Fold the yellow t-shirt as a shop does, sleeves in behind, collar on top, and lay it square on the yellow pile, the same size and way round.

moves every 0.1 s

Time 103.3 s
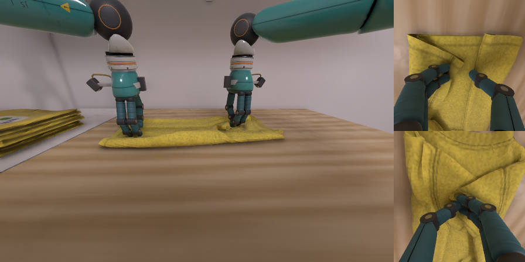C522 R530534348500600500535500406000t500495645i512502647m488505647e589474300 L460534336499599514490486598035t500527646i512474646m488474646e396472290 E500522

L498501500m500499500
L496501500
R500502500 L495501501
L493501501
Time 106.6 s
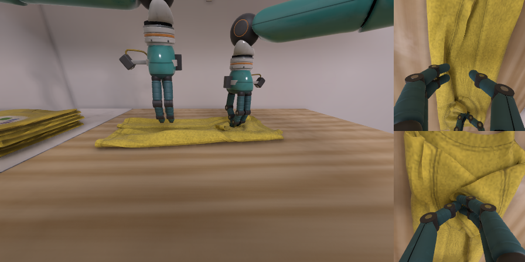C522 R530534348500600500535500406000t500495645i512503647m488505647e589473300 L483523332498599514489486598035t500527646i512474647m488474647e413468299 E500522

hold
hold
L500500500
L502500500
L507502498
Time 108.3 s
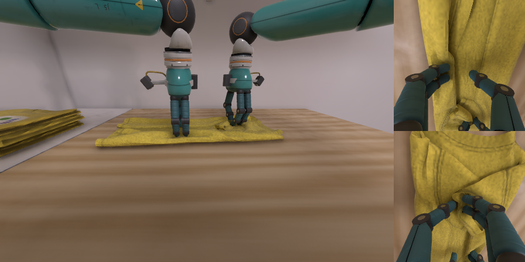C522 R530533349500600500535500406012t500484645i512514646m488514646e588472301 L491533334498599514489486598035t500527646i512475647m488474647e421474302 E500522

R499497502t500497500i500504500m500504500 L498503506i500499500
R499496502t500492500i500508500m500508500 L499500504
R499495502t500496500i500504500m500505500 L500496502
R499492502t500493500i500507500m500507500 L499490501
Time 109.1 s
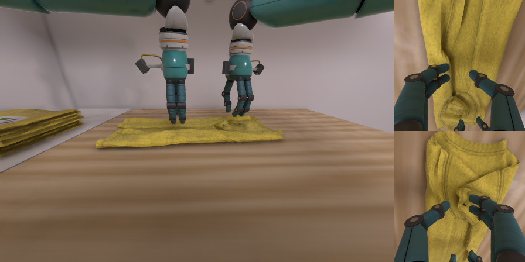C522 R529524351500600500535500406035t500474645i512526646m488526646e586469301 L489524335499599514489486598036t500527646i512474647m488474647e420469301 E500522

Rt500499500
hold
hold
L499500497499500500500i500501500
L497500493498500500500t500499500
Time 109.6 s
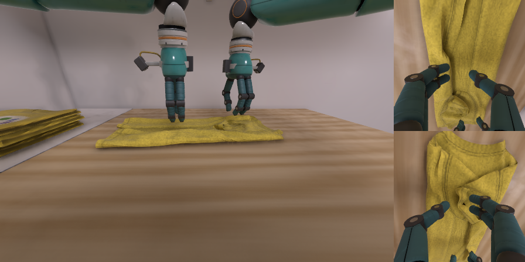C522 R529524351500600500535500406036t500473645i512526646m488526646e586468301 L489524335499599513490487599036t500527646i512474647m488474647e419469301 E500522

L495501490497500500500t500496499i500503499m500503499
L494502487497500500500t500497500i500503500m500503500
L494503486496501499500t500494498i500505499m500505499
L494504487495501499500t500497500i500502500m500502500
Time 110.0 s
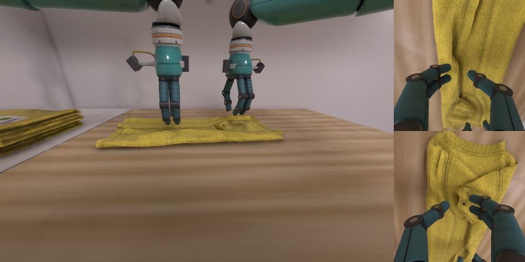C522 R529524351500600500535500406036t500473645i512526646m488526646e586468301 L486524329499600509490491599029t500523645i512477646m488477646e416469300 E500522

L494504489495500500500t500496499i500502499m500503499
L494505490496500500500t500491498i500506499m500506499
L495507492496501500500t500499500i500501500m500501500
L495509494496501500500t500494498i500505499m500505499
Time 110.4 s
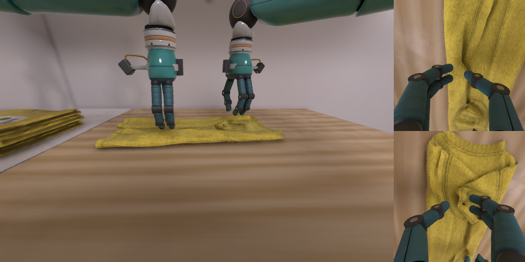C522 R529524351500600500535500406036t500473645i512526646m488526646e586468301 L484527325500600502491498600018t500517644i512481645m488481645e413471299 E500522

L495512496496500500500t500502501i500499501m500499501
L496514497496500499500t500497500i500503500m500503500e497504499
L498515498t500502502i500499501m500499501
L500513499499500500500t500504502
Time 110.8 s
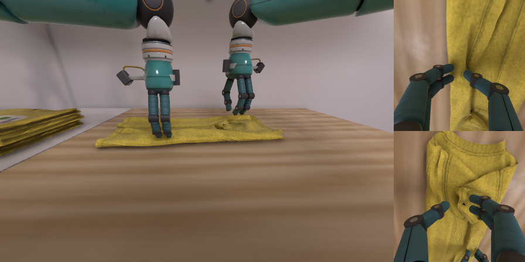C522 R529524351500600500535500406036t500473645i512526646m488526646e586468301 L482532324500600497491503600016t500516644i512482646m488483646e412473299 E500522

L500510500t500504501
L500507500
L500504500t500502500
Lt500505501i500497501m500497501
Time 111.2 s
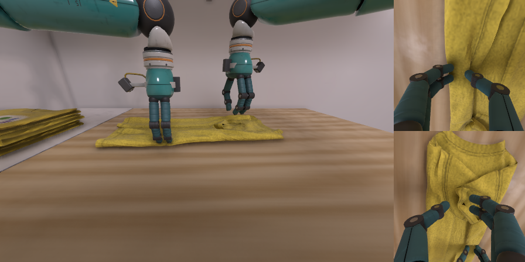C522 R529524351500600500535500406036t500473645i512526646m488526646e586468301 L482535324500600497491503600020t500519645i512482646m488482646e412474299 E500522

L500502501i500496501m500496501
L500502502t500508501i500493501m500493501
L500502503t500509501i500493500m500493500
L499502503t500510501i500493500m500492500
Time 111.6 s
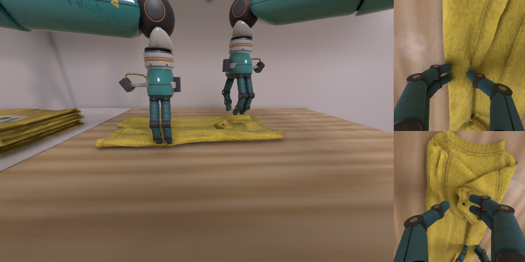C522 R529524351500600500535500406036t500473645i512526646m488526646e586468301 L482535324500600497491503600030t500523645i512476647m488477647e412474299 E500522

L499502503t500511501i500493500m500492500
L499502504t500511501m500495500
L500502504t500511501i500498500m500498500
L500502504t500511501i500497500m500498500
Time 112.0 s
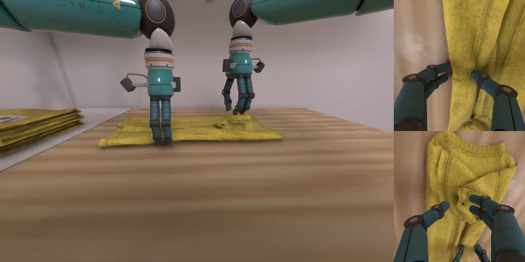C522 R529524351500600500535500406036t500473645i512526646m488526646e586468301 L482535325500600497491503600044t500532645i512471647m488471647e413474299 E500522

L499502504t500510501i500498500m500498500
L499502504t500511500i500496500m500496500
L499502503
L499502503t500509500i500495500m500495500
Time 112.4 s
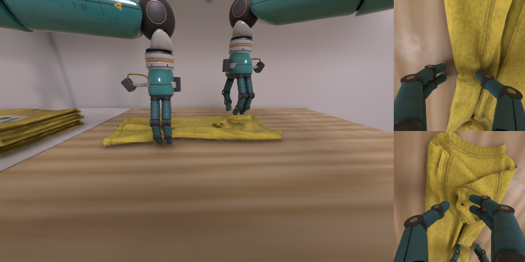C522 R529524351500600500535500406036t500473645i512526646m488526646e586468301 L482535327500600497491503600055t500540645i512468647m488468647e413474299 E500522

L499502504
L499502504t500506500i500496500m500496500
Lt500504501
L500502502t500502501
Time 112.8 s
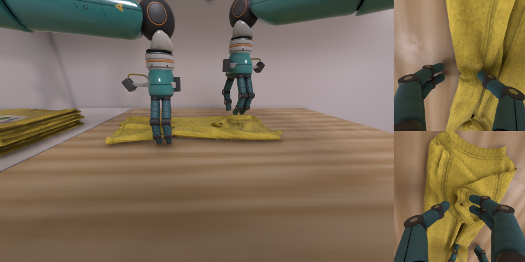C522 R529524351500600500535500406036t500473645i512526646m488526646e586468301 L482535328500600497491503600062t500543645i512464647m488464647e413474299 E500522

Lt500501501
Lt500500501
Lt500500501
Lt500499501
hold
Lt500499500
Lt500498500
L500502499
L500502498t500498500
L500502496t500497500
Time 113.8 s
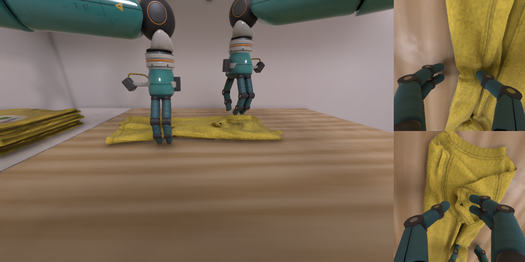C522 R529524351500600500535500406036t500473645i512526646m488526646e586468301 L482535328500600498491502600060t500540646i512463647m488463647e413474299 E500522

L500502494
L500502492t500496500
L500502491
L501502491
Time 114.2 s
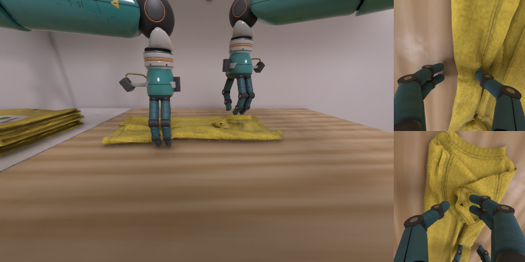C522 R529524351500600500535500406036t500473645i512526646m488526646e586468301 L482535325500600498491502600058t500539646i512463647m488463647e412474299 E500522

L501502491t500497500
L500502491
L500502491
L501502492
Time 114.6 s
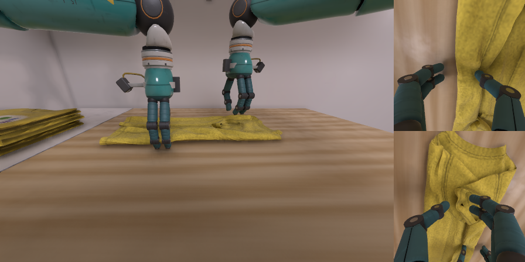C522 R529524351500600500535500406036t500473645i512526646m488526646e586468301 L483535321500600498491502600057t500538646i512463647m488463647e411474298 E500522

L501502493
L500502494
L500501495t500498499
L500500497
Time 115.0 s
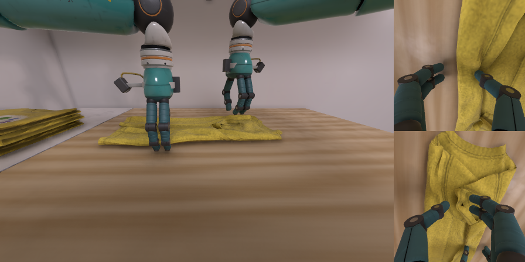C522 R529524351500600500535500406036t500473645i512526646m488526646e586468301 L483535319500600498491502600057t500537645i512463647m488463647e411474298 E500522

L500498498
L500494499t500499500
L500490500
L500485501t500501501
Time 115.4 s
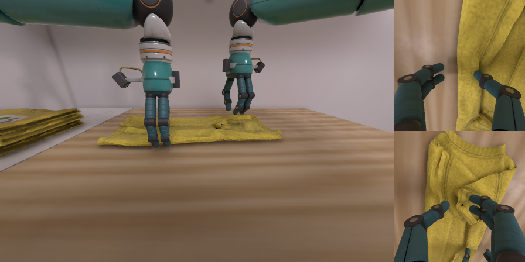C522 R529524351500600500535500406036t500473645i512526646m488526646e586468301 L483531319500600497491503600056t500536645i512463647m488463647e411473298 E500522

L500483500
L500482500t500502500
L500483500t500501500
L500489500
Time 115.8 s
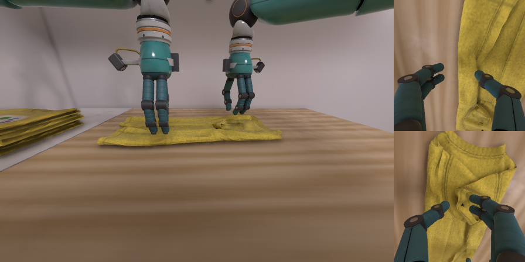C522 R529524351500600500535500406036t500473645i512526646m488526646e586468301 L483524319500600497491503600057t500538645i512463647m488463647e411470298 E500522

hold
hold
hold
B502504506
B505512516
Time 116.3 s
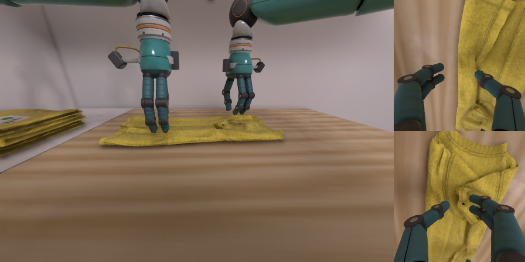C522 R529524351499600500535500406036t500473645i512526646m488526646e587468301 L483524319500600497491503600057t500538645i512463647m488463647e412469299 E500522

B508520526
B510526534
B512530539
L500500500 B512531540
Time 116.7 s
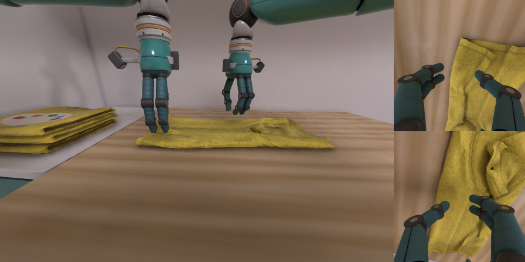C522 R529524351500600500535500406036t500473645i512526646m488526646e590468299 L483524319500600497491503600057t500538645i512463647m488463647e414469299 E500522

B511529538
B510525533
B508519525
B504511515
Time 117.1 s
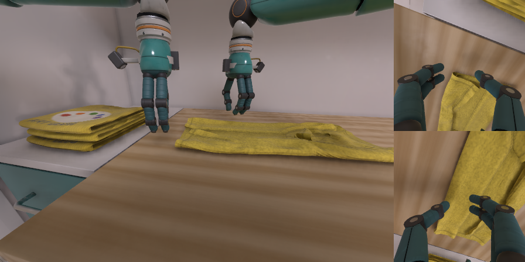C522 R529524351500600500535500406036t500473645i512526646m488526646e588468300 L483524319500600497491503600057t500538645i512463647m488463647e413469299 E500522

hold
hold
hold
hold
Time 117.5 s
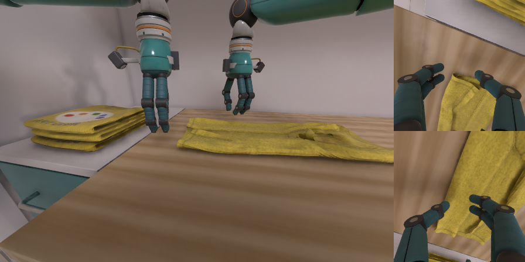C522 R529524351500600500535500406036t500473645i512526646m488526646e586468301 L483524319500600497491503600057t500538645i512463647m488463647e411469298 E500522

hold
hold
hold
R500499500500502500500 L501499500500499500500
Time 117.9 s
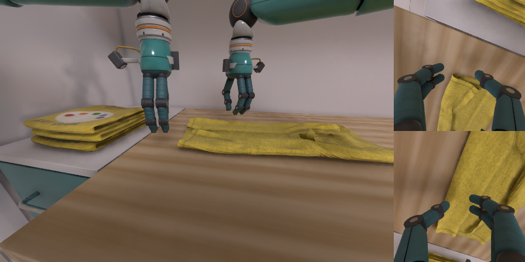C522 R529524351500600500534500406036t500473645i512526646m488526646e586468301 L483524319500600497491503600057t500538645i512463647m488463647e411469299 E500522

R499498500500504500500 L501498499500497500500
R498497500500506500500 L501498498500495500500
R497497500500508500500t500499500 L502497498500494500500
R496496500500511500500 L502496498501493500500
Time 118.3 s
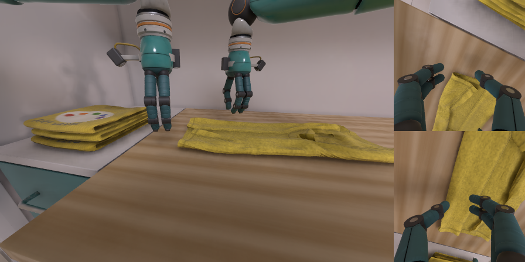C522 R528523351500600500524500403037t500473645i512526646m488526646e586468301 L484522318500600497483503599057t500538645i512463647m488463647e411469299 E500522

R496495500500513500500i500501500m500501500 L503495498501492500500
R496495500500514500500 L503494498500491500500
R495495501500516500500t500499500 L504494497500489500500t500499500i500501500m500501500
R494494501500517499500i500501500m500501500 L505494497501488501500
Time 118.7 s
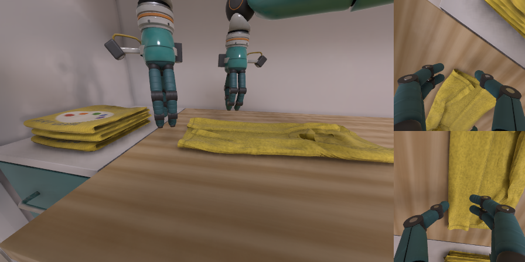C522 R526520351499600500501500400038t500472645i512527646m488527646e584467302 L485520317501600498469502595057t500538646i512464647m488464647e412467299 E500522

R493494500500518499500t500499500i500502500m500501500 L505494497501488501500
R493495500500518500500t500499500 L504495497500488500500
R494495501500518500500t500499500m500502500 L504495498500488500500
R493495501499518500500t500499500 L505496498501488500500
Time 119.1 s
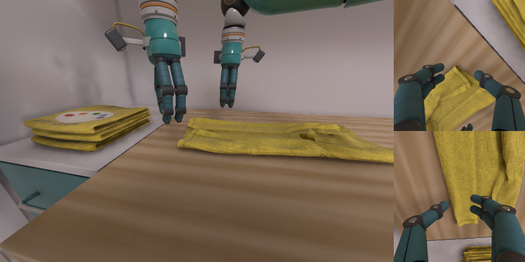C522 R523518351500600500474500403041t500471646i512529646m488528646e582466303 L487518316500600499452501588056t500537646i512464647m488464647e414466300 E500522

R493496501499518500500t500499500i500501500e494495501 L505496498501488500500t500499500i500501500m500501500
R493497500500518500500t500499500 L505497498500488500500
R493498500500518499500t500498500i500501500m500501500 L505497499500488500500
R492498501500518500500t500499500 L505498499501488500500
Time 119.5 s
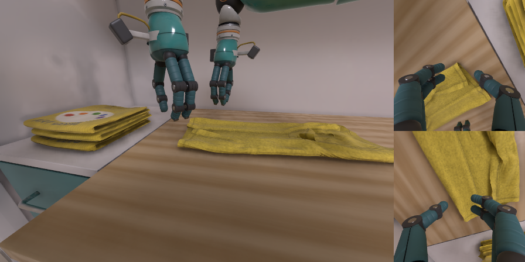C522 R520516351500600500449500414043t500469646i512529646m488529646e579465303 L489516315500600500437501577055t500537646i512465647m488465647e416465300 E500522

R492499501500518500500t500499500i500501500 L504499499501488500500t500499500i500501500m500501500
R492500501500518500500 L505500499500488500500
R492500501500518500500t500499500i500501500m500501500 L505500499500488500500
R492500501500518500500 L505500500500488500500
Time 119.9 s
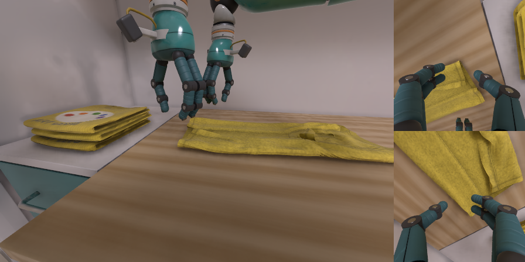C522 R516516352500600500427500431044t500469646i512530646m488530646e576465304 L491516315500600500423500564054t500536646i512465647m488465647e417465301 E500522

R492500501500518500500t500499500i500501500m500501500 L505500500500488500500t500499500i500501500m500501500
R491500501500518500500 L505500500500488499500
R491500501500518500500t500499500i500501500m500501500 L505500501500488499500
R490500501499518501500e492497501 L505500501499488499500
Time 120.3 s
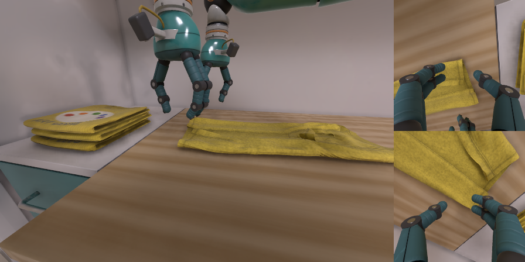C522 R513516352499600500411499454046t500468645i512531646m488531646e572465305 L494516315501600500413501549053t500535646i512466647m488466647e419465301 E500522

R491500501499518501500t500499500i500501500m500501500 L505500501499488500500t500499500i500501500m500501500
R491501501500518500500 L506500502500488500500
R490501501500518500500t500499500i500501500m500501500 L506501502500488500500
R490500502500517500500 L505501502500488499500
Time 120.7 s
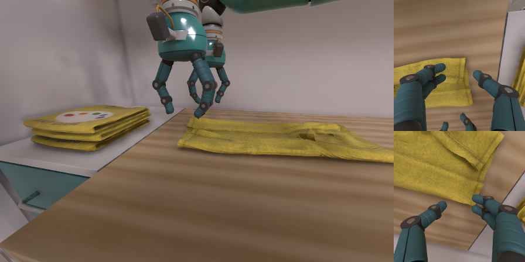C522 R508517353498600500402498480047t500467645i512532646m488531646e568465305 L496516316501600499405502532051t500535646i512466647m488466647e421465302 E500522

R490500501500516500500 L505501502500489499500
R491500501500515500500 L504501502500490500500
R492500501500514501500t500499500i500501500m500501500 L504500502500491500500
R493501501500511501500 L503500501500493500500
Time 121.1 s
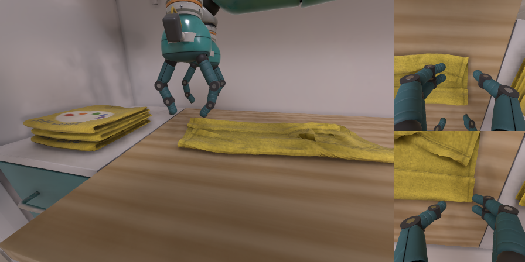C522 R504516353497600500400497502048t500467645i512532646m488532646e565465305 L498517317502600500402502518051t500535646i512466647m488466647e423465303 E500522

R495501501500509500500 L503500501500494499500
R496501501500507500500 L502501501500495500500
R497500500500505500500 L501501501500496500500
R498500500 L501500501
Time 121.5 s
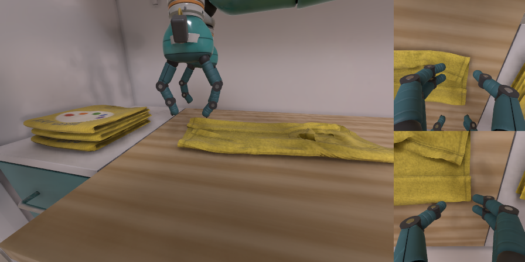C522 R503517353497600501401497511049t500466645i512532646m488532646e563465305 L499517317503600500401503511051t500535646i512466647m488466647e424466303 E500522

hold
hold
hold
R501505500 L502505500500501500500
R501511501 L504511500500503500500
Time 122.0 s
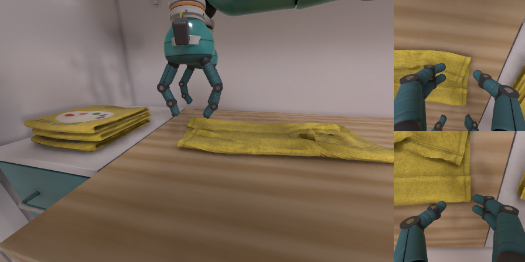C522 R503518353497600501401497511049t500466645i512532646m488532646e563466306 L499518317503600500401503512051t500535646i512466647m488466647e424466303 E500522

R501518502 L506517501500504500500
R501521503 L508521502500505500500
R502521503 L508522502500506500500e506508501
R502519502 L507520501500506500500
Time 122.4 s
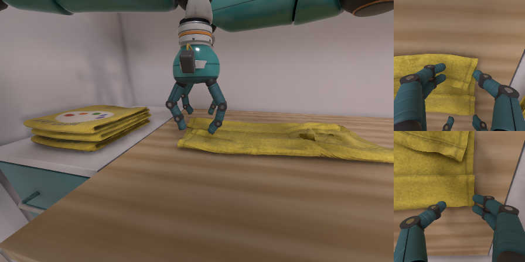C522 R504527355497600500401497511049t500466645i512532646m488532646e563470305 L502527318502600499402502520051t500535646i512466647m488466647e427470303 E500522

R501516501 L504516501500504500500
R500515500 L502514500500503500500
R499512500 L501511500
R500511500e500502500 L501510500
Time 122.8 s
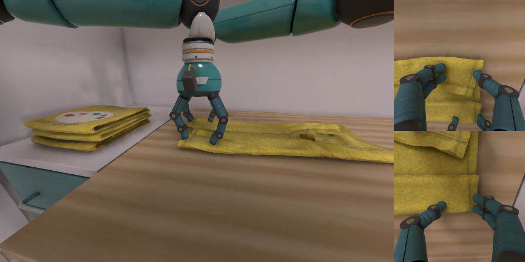C522 R504533355498600501401497511049t500466645i512532646m488532646e562474305 L504533318502600499403502524051t500535646i512466647m488466647e428473304 E500522

R500509500 L500509500
R500507500 L500507500
R500505500 L500504500
R500504500 L500504500
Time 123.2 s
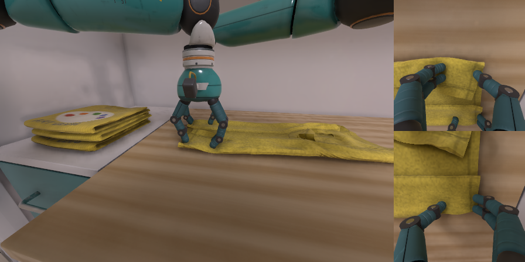C522 R504535355498600501401498511049t500466645i512532646m488532646e562474305 L504535318502600500403502524051t500535645i512467647m488466647e429475304 E500522

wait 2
Rm500501501 Lt500499500
R501504500t500501500i500499500m500499500 Lt500498500i500501500m500502500
R502504500500501501500t500507499i500495500m500495500 L501504500499500498500t500491499i500507499m500507499
R503504500t500515497i500489498m500489498 L502503500t500483496i500513497m500513497
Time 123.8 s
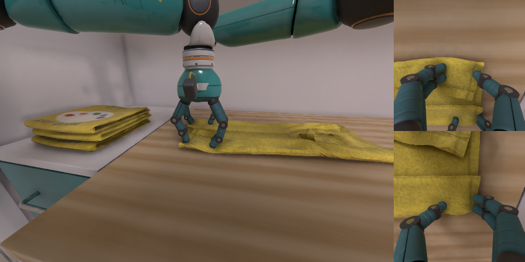C522 R504535355497600501401497512045t500469645i512531646m488531646e563474305 L504535318503600499403503524045t500532645i512470646m488469646e429475304 E500522

R503504499499500501500t500523493i500482496m500482496 L503503499t500474492i500520495m500520495
R503503499t500523492i500481495m500481495 L504503499t500476492i500519495m500519495
R503502500t500516495i500486497m500486497 L503502499500500499500t500486496i500513497m500513497
R503501500t500504501i500494500m500494500 L502501499t500496500i500506500m500506500
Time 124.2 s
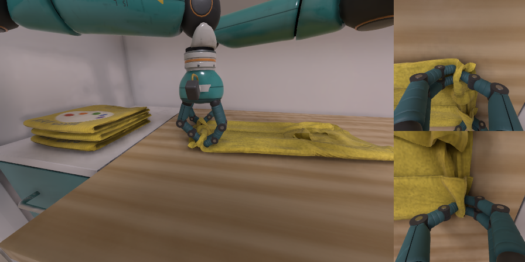C522 R505535355497600500401497511005t500491638i512513642m488513643e564475305 L505536318504600499403504524005t500509639i512487642m488487642e429475304 E500522

R503501500t500497504i500499502m500500502 L502500500t500505504i500498502m500498502
R503501500t500496504i500501502 L503501500t500511505i500493503m500493503
R504501500t500493504i500503502m500504502 L503501499t500514506i500490504m500490504
R504502500t500491504i500505502m500505502 L503501499t500511505i500493503
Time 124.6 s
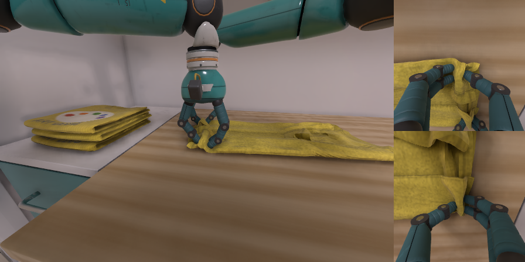C522 R506535355496600500401496511012t500487643i512516645m488515645e566475305 L506535317504600499403504524019t500517643i512481646m488482645e430476304 E500522

R504502500t500490503i500506502m500506502 L502502499t500509504i500495502m500494503
R503503500t500493503i500503502m500503502 L502503500t500503502i500500501m500499501
R503503500t500494502m500502501 L502504500t500496499i500505499m500505499
R503504500t500495502i500501501m500502501 L502504500t500490496i500509497m500509497
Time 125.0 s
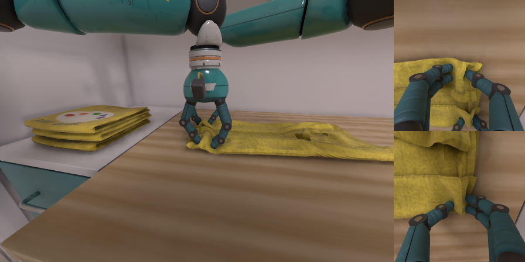C522 R507535354496600500401496511020t500482645i512519647m488519647e567475305 L507535317504600499403504524020t500519644i512482646m488481646e431475304 E500522

Rt500495502i500501501 Li500509497m500509497
R502504500 Lt500494499i500505499m500505499
Lt500500501i500501500m500501500
Rt500495502 Lt500502502i500499501m500499501
Rt500495502 Lt500503502i500498501
Rt500497502i500498500m500499500 Lm500498501
R502505500t500504499i500495499m500495499 L500502500t500498500i500502500m500502500
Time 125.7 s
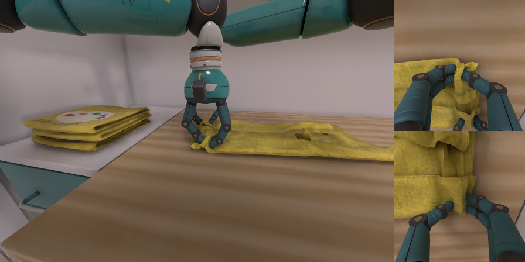C522 R507535354496600500401496511022t500481645i512520647m488520647e567475305 L508535317504600499403504524009t500513643i512486645m488486645e431476304 E500522

R503505500t500515495i500487496m500487496 L501503500t500492497i500507498m500507498
R503505500t500523489i500480492m500481492 L502503500t500485493i500513495m500513495
R502504500t500522489i500481492m500482493 Lt500482491i500516494m500515494
Rt500517492i500485494m500486495 Lt500483491i500515494m500514494
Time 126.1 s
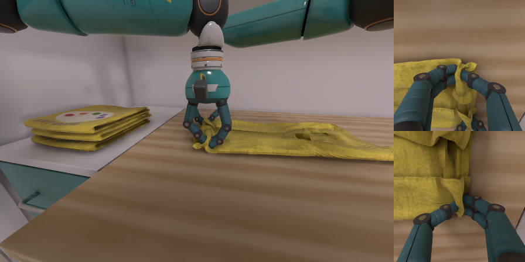C522 R508535354496600500401496511001t500492642i512510644m488510644e568475305 L508535317504600499403504524003t500510642i512489645m488490644e432476304 E500522

R501502500t500516492 Lt500483491
Lt500482491
Rt500517491i500485494m500486494
hold
Li500515494m500514495
Rm500485494
hold
Li500516493m500514494
Ri500485493 Lt500481490
hold
R501502500 L500502500
R502499500500500499500 L501499500
R502495500 L502495500500500501500
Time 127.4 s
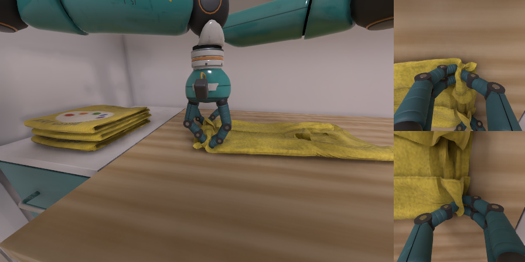C522 R509535354497600500401497512001t500492642i512509645m488509645e568475305 L509535317504600499403504524002t500509643i512489645m488490645e432475304 E500522

R502490500500500498500 L502490500500500502500
R503485500500500498500t500518490 L503485500501500503500m500515494
R504481499500500498500 L505481500
R506480499 L507479499500500502500
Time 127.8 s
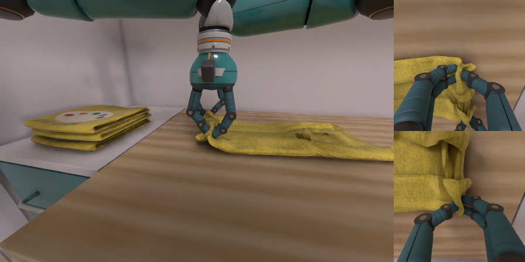C522 R510528354500600500401500512000t500492643i512509645m488509645e568471305 L510528317501600500403501524002t500510643i512490645m488491645e435472305 E500522

R507479500 L507480499
R509480499 L509480499i500516493
R510481498 L510480499
R511481499 L511481499m500515493
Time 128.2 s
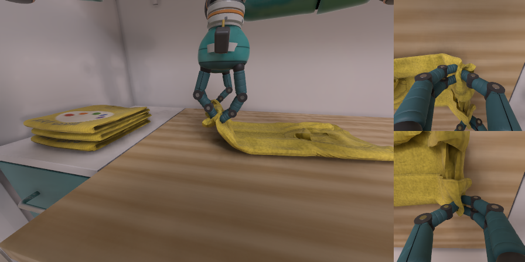C522 R514519353500600500401500512000t500492643i512509645m488509645e572467305 L514519316500600500403500524002t500510643i512490645m488491645e440467305 E500522

R511481499e508487499 L512482499
R512482499 L512483499
R513484498 L513484498
R514485498 L514485498
